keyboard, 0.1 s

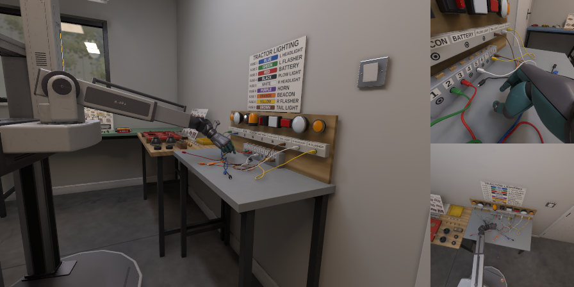R 99 244 1181, 55 79 27, 50 -5 -87, 10, tips 15 27 122, 15 68 123, 6 36 86, -9 32 78, -18 33 70. Base. Camera 1074, 0 17 99, 100 -2 0

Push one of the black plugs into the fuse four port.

> s2 q4
